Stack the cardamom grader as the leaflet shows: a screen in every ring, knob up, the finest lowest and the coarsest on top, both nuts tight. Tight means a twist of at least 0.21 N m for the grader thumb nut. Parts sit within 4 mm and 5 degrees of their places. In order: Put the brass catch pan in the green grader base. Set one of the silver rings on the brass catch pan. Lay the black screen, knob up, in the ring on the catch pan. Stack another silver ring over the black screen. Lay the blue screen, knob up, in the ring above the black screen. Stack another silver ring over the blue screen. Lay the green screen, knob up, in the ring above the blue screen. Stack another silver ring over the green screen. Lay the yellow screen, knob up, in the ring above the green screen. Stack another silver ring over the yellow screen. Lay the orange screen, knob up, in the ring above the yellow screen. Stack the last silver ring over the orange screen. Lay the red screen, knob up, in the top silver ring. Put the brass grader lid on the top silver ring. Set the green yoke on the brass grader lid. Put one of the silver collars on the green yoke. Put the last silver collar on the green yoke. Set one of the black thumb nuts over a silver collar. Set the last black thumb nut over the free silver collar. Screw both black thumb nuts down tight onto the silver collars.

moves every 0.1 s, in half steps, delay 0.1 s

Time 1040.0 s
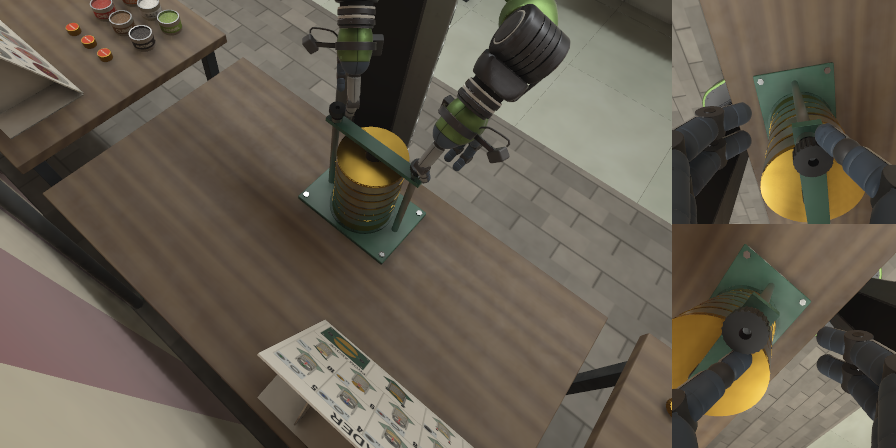C563 R515649390500600500495500600049t500466646i512532647m488532647e456601471 L554649352500600500416500445048t500533645i512468647m488468647e594598444

R429498533t500501500 L487498579t500498500
R455500553t500504500 L520498570t500495500
R488500561t500505500 L544500545t500493500
R528500547t500502500 L555500503
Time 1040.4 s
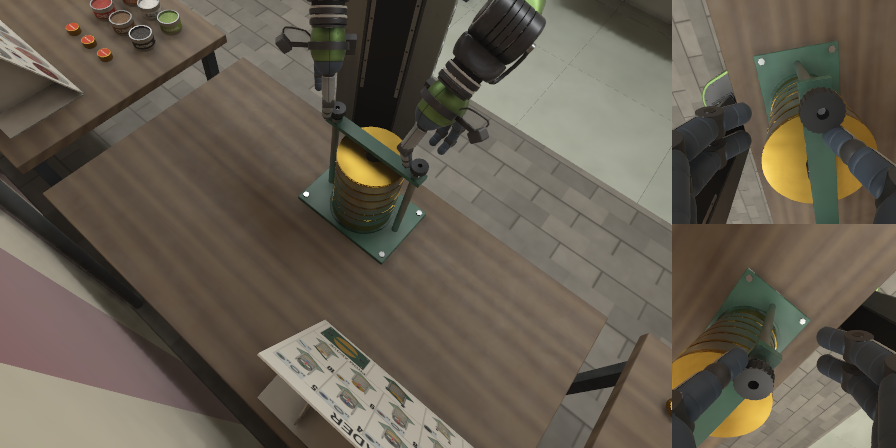C563 R505649393500600500495500600050t500465646i512532647m488532647e455597481 L550649362500600500416500445052t500537646i512468647m488468647e604594449

R556500525 L551500466t500498500
R570500493 L534500434t500501500
R571500468 L511500422
R548500448t500496500 L484500431t500505500
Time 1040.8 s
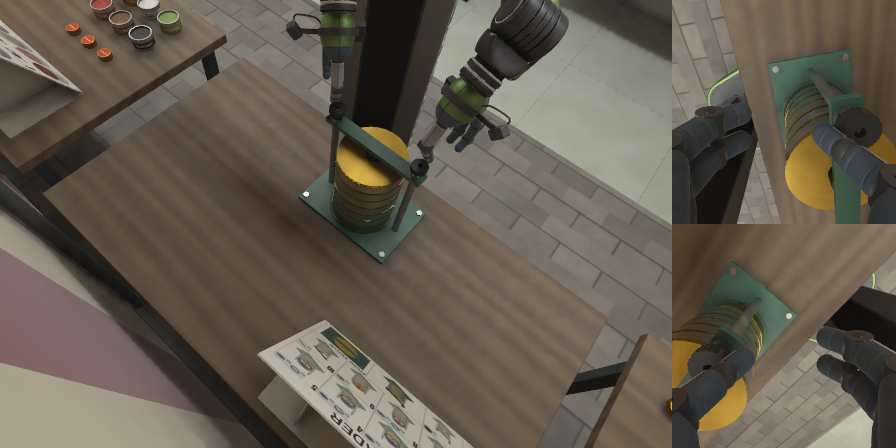C563 R511649399500600500495500600045t500470645i512532647m488532647e448597476 L558649361500600500416500445044t500529645i512468647m488468647e594593453

R515502437t500494501 L459502454t500508501
R474500448t500493501 L446502496t500508501
R448500467t500498500 L445500529
R451498490 L460498538t500500499
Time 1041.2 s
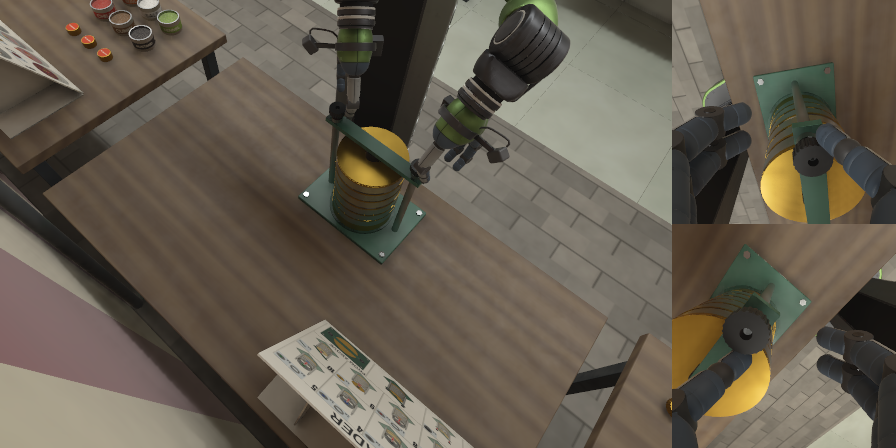C563 R515649390500600500495500600049t500466646i512532647m488532647e456601471 L554649352500600500416500445049t500534646i512468647m488468647e594598444

Rt500502500 Lt500498500
R488500503t500502500 Lt500496500
Rt500503500 Lt500496500
hold
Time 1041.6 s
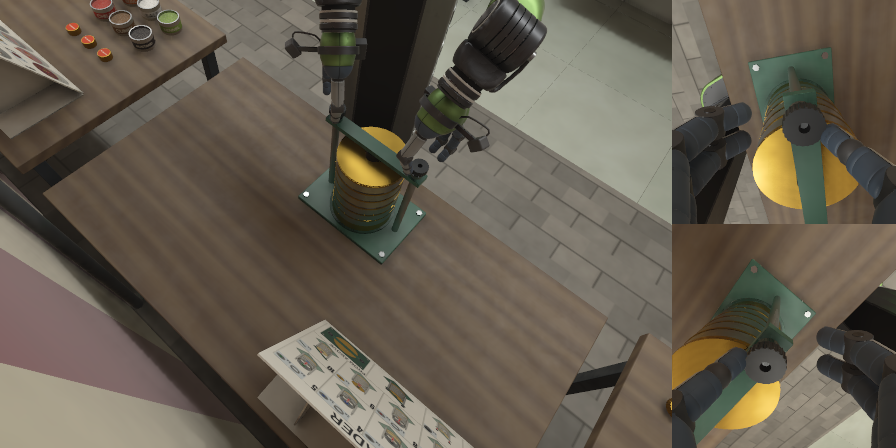C563 R509649389500600500495500600051t500464646i512532647m488532647e458600475 L549649357500600500416500445050t500535646i512468647m488468647e600597444

Rt500504499 Lt500496499
R487500510t500504499 L502500516
R466498527 L505500543
R463496546 L519500557t500496500
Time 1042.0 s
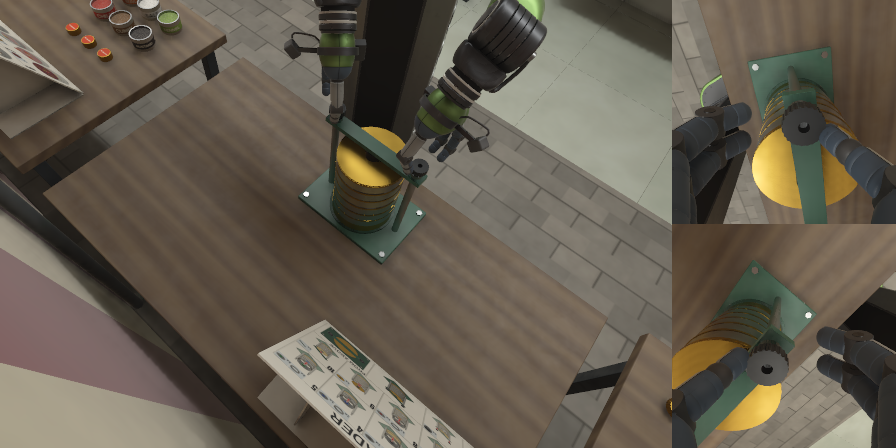C563 R509649388500600500495500600049t500466646i512532647m488532647e457599476 L548649357500600500416500445049t500535645i512468647m488468647e601597444

R479496559t500504499 L539498553
R512498556t500502500 L555498523t500494500
R544498538t500499500 L556498483t500497499
R565500510t500498501 L543500448t500501500
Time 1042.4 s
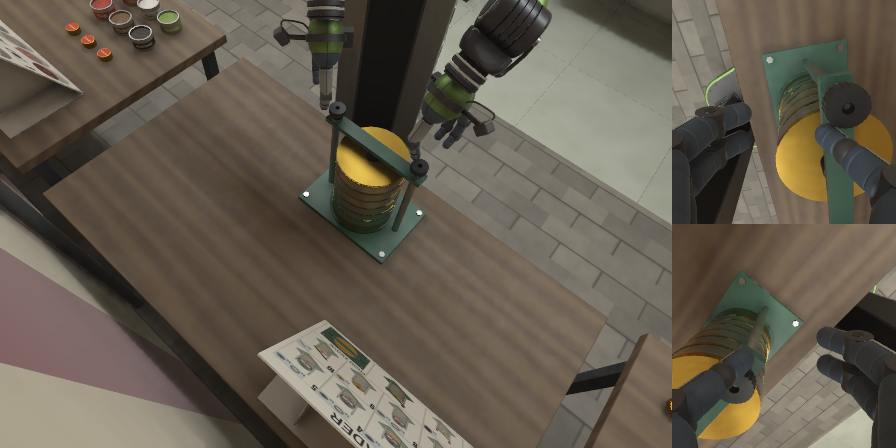C563 R505649396500600500495500600046t500469645i512532647m488532647e451595482 L553649364500600500416500445046t500531646i512468647m488468647e603592453

R572500481 L523502424t500503500
R558500457 L497502425
R532502441t500495501 L469502441t500506501
R494502444t500494501 L451502477t500507501
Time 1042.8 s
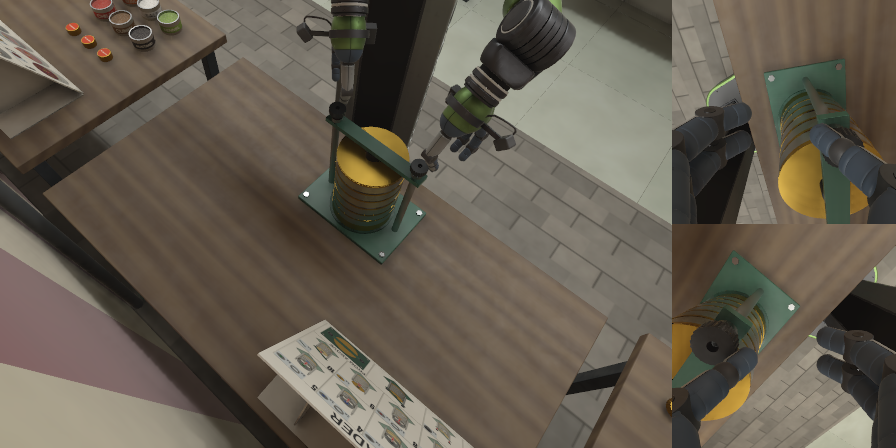C563 R515649397500600500495500600044t500471645i512532647m488532647e451599472 L558649356500600500416500445043t500528645i512468647m488468647e591596449

R457500459t500493501 L444500517
R435498488t500497500 L454498551t500501500
R423498519 L475498575t500499500
R439500542t500502499 L503498576t500497500
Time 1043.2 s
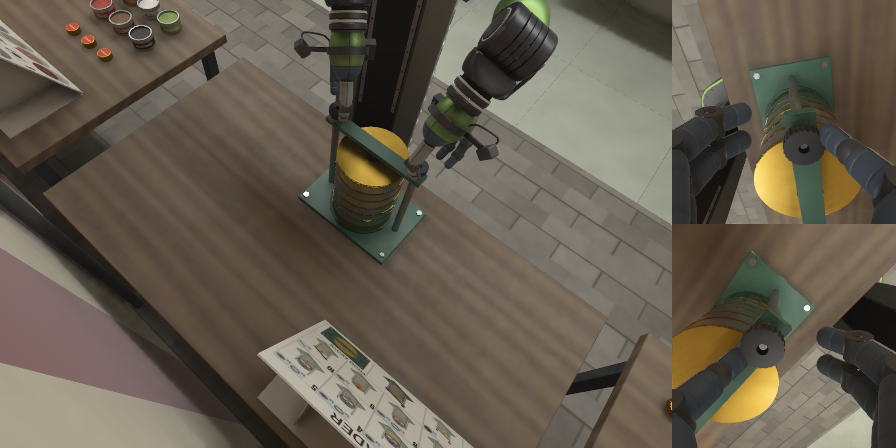C563 R511649389500600501495499600051t500464646i512532647m488532647e457600474 L551649354500600500416500445051t500536646i512468647m488468647e598597444

R470500560t500504499 L533500560t500494499
R510500556 L552500526t500493499
R546498537t500502500 L556500483
R566500508 L544500449t500499500
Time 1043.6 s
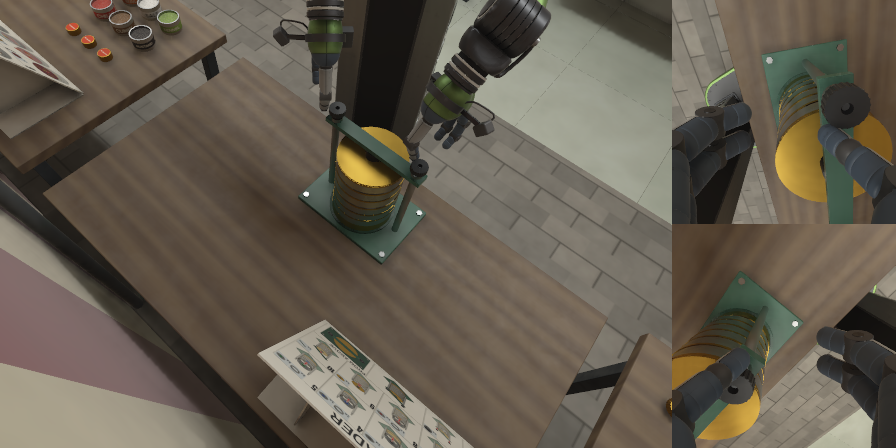C563 R505649397500600500495500600049t500466645i512532647m488532647e451595482 L553649364500600500416500445048t500533645i512468647m488468647e603592453

R573500478 L523500425t500501500
R560500456t500498501 L497500425t500503501
R534500441t500495501 L471502440t500506501
R494502444t500493501 L451502475t500507501
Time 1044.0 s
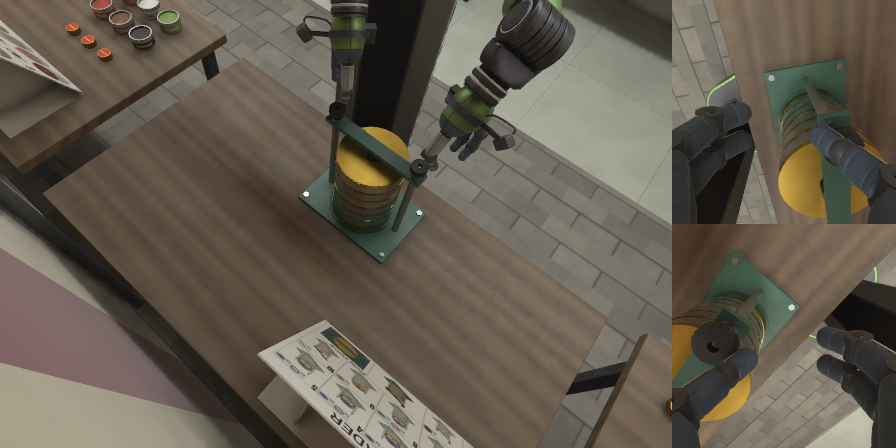C563 R514649397500600500495500600043t500472645i512532647m488532647e451599472 L558649357500600500416500445043t500528644i512468647m488468647e592596449

R457502459 L443502515t500507501
R433500489t500498500 L452498552t500501500
R426498520 L475498575
R440500544t500502500 L503498576t500497500
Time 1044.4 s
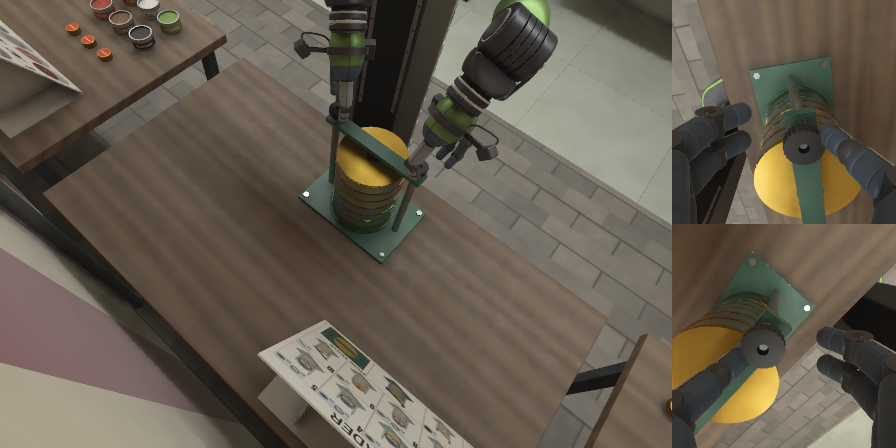C563 R511649389500600501495499600051t500464646i512532647m488532647e457600474 L550649354500600500416500445051t500536646i512468647m488468647e598597444

R470500560t500504500 L533500560t500494500
R509500555 L551500524t500493500
R545498536 L558500483
R564500508 L543500448t500499500
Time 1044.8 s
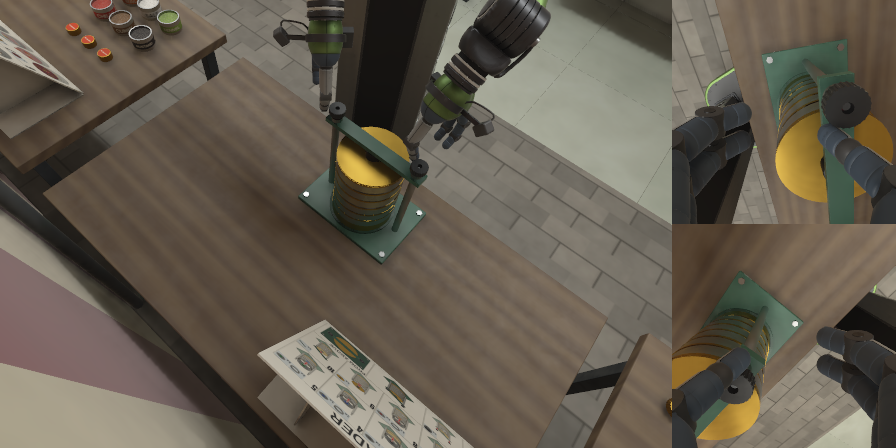C563 R504649395500600500495500600049t500466646i512532647m488532647e451595482 L552649364500600500416500445049t500534646i512468647m488468647e603592453

R572500481 L523500425t500501500
R561500458t500497500 L497500424
R534500441 L471502440t500507500
R496502443t500493501 L451502475t500508500
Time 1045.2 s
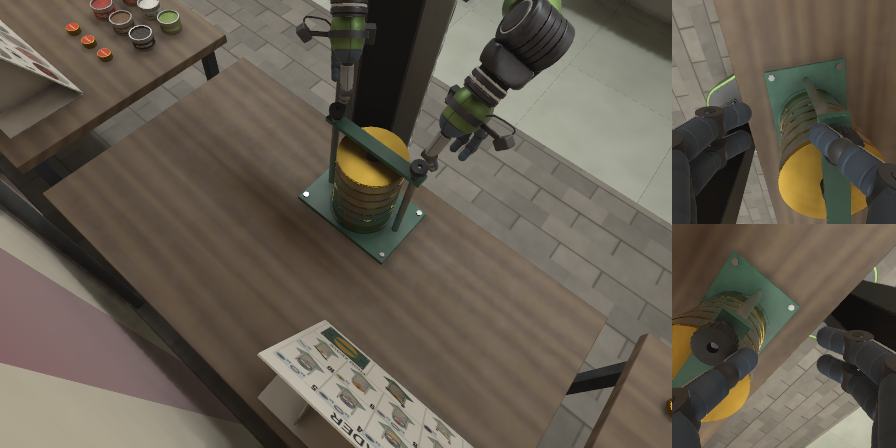C563 R515649397500600499495501600044t500472645i512532647m488532647e451599472 L558649356500600500416500445043t500528645i512468647m488468647e592596449

R457502459 L444500517
R433500489t500498500 L454498551t500501500
R423498519 L475498575t500498500
R440498544t500502500 L503500576
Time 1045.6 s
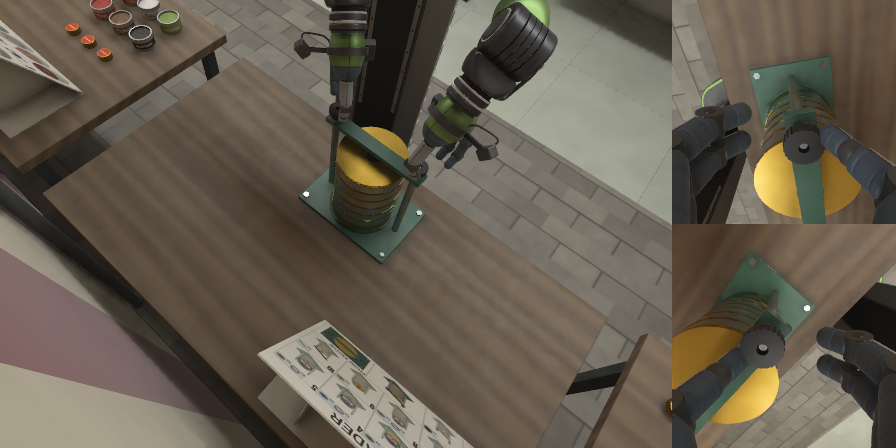C563 R511649389500600501495499600051t500464646i512532647m488532647e457600474 L551649354500600500416500445051t500536645i512468647m488468647e598597444

R470500560t500504500 L533500560t500494500
R509500555 L551500524t500493500
R545500536 L556500483
R566500508 L544500449t500499500
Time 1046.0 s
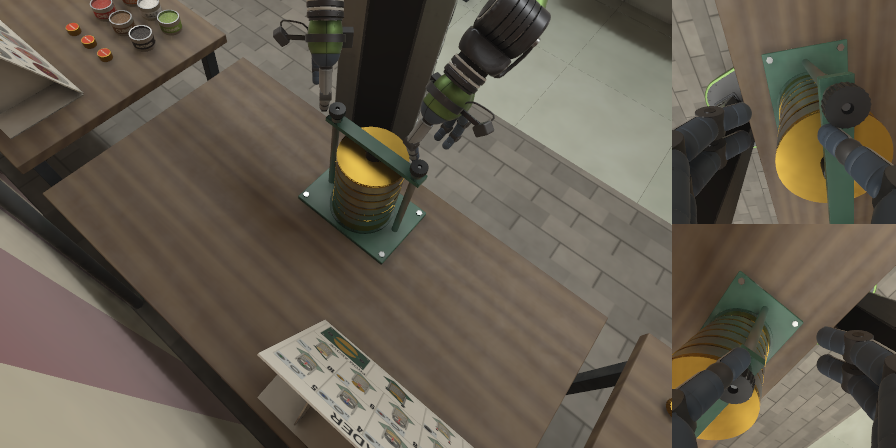C563 R505649397500600500495500600049t500466646i512532647m488532647e451595482 L553649364500600500416500445048t500533646i512468647m488468647e603592453

R572500481 L523500425t500501500
R561500458 L497500425t500503500
R534500441t500495500 L471502440t500506501
R496500443t500493501 L451502475t500507501
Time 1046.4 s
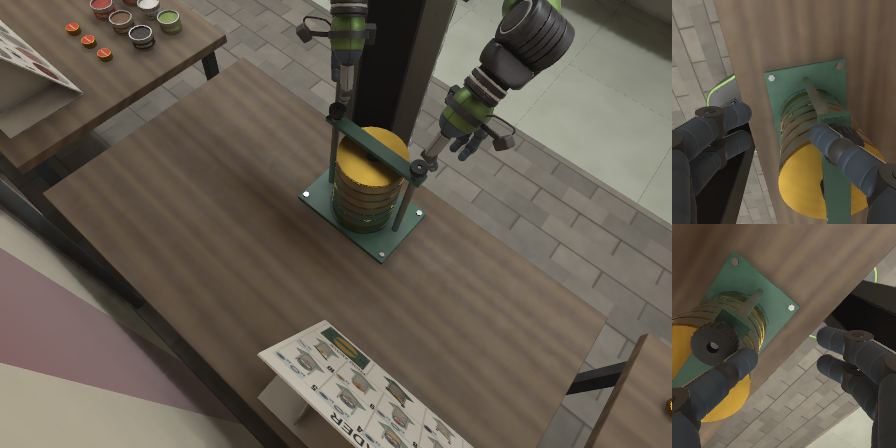C563 R515649397500600499495501600044t500472645i512532647m488532647e451599472 L558649356500600500416500445043t500528645i512468647m488468647e592596449

R457500459 L443502515t500507501
R433500489t500498500 L454498551t500502500
R423500519 L475498575t500499500
R440500544t500502500 L503498576
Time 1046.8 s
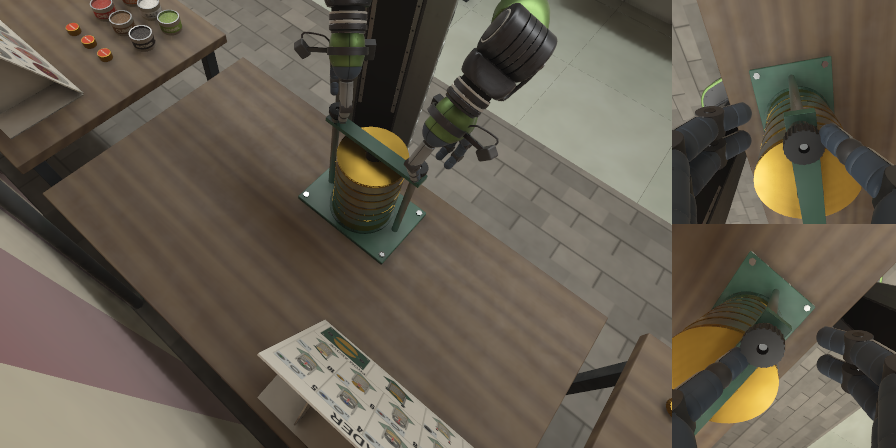C563 R511649389500600501495499600051t500464646i512532647m488532647e457600474 L551650354500600500416500445051t500536646i512468647m488468647e598597444

R470500560t500504500 L533500560t500494499
R509498555t500503500 L552500526t500492499
R545500536 L556500483t500495499
R566500508 L543500448t500499500
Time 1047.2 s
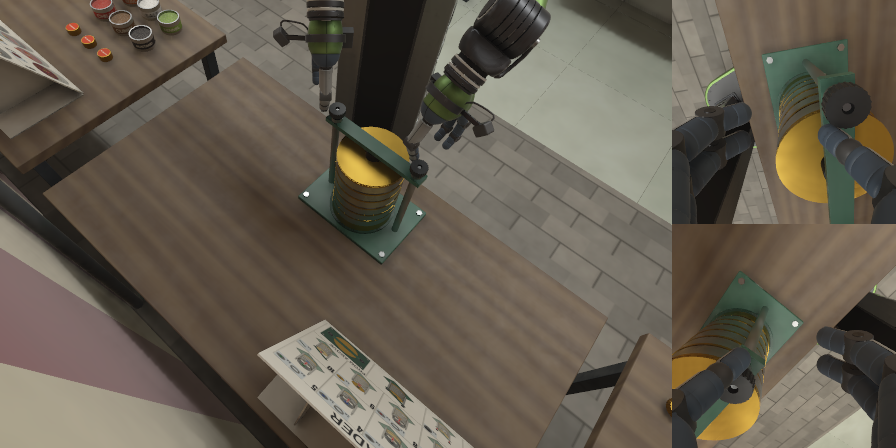C563 R505649397500600500495500600049t500466646i512532647m488532647e451595482 L553649365500600500416500445048t500533645i512468647m488468647e603592453

R572502481 L523500425t500501500
R561500458t500497500 L497500425
R532500441t500494501 L469502441t500506501
R496500443t500493501 L451502475t500507501
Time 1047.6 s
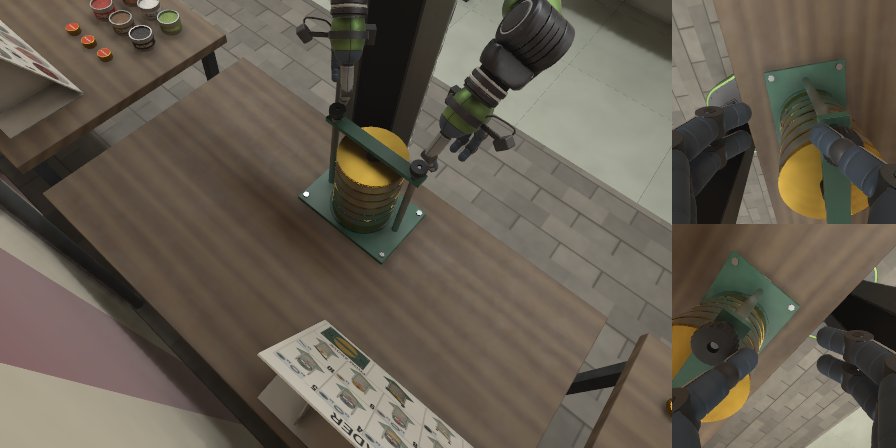C563 R515649397500600500495500600043t500472645i512532647m488532647e451599472 L558649356500600500416500445043t500528644i512468647m488468647e591596449

R457500459t500494501 L444502517t500503501
R435500488t500498500 L454498551
R424500520 L475498575
R440500544t500502500 L504498578t500497499
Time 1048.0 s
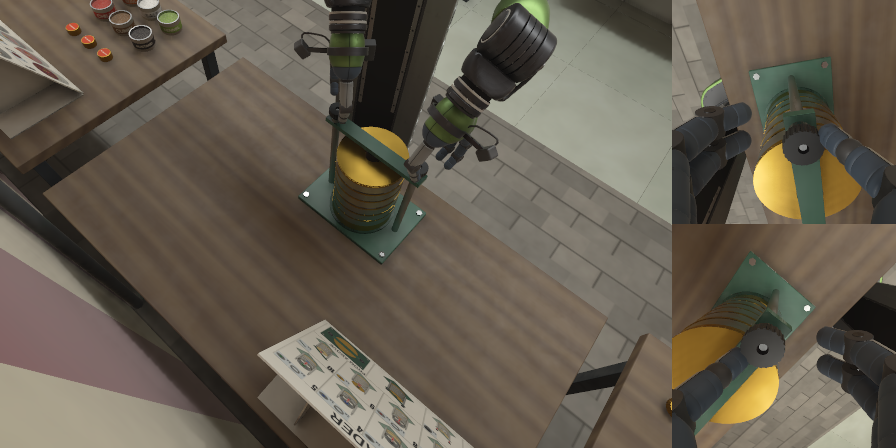C563 R511649389500600501495499600051t500464646i512532647m488532647e457600474 L550650354500600500416500445051t500536646i512468647m488468647e598597444

R470500560t500504500 L534500562t500494499
R509498555 L552498526t500493499
R545498536 L556500483t500496500
R564500508 L543500448t500499500
